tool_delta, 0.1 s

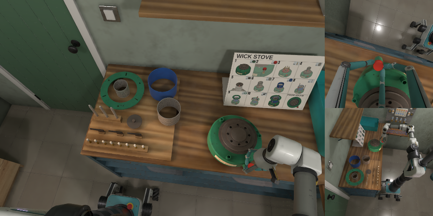R 355 946 171, 0 100 0, -93 0 37, 28, tips 0 -22 199, 6 18 197, -8 18 198. Base. Camera 1893, -4 89 45, 100 4 0

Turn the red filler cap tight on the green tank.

R499499500500500440502t500497500i501500500m497499500 B500500500
